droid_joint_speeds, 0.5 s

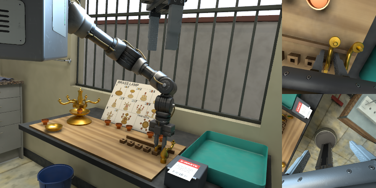R joints 122 27 -93 140 -75 27 -154, 351 -164 466, 0 0 -100, 0 -100 0, 110. L joints 62 25 -96 65 -62 -15 -8, 536 258 32, 0 0 -100, 70 -71 0, 26. Torso joints 931. Camera 215 -570 437, 24 95 -18, 97 -23 8

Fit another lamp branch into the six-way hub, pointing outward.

[0.00, 0.00, 0.00, 0.00, 0.00, 0.00, 0.00, 0.00, 0.01, 0.01, 0.00, 0.01, -0.01, 0.00, -0.01, 1.00, 0.000]
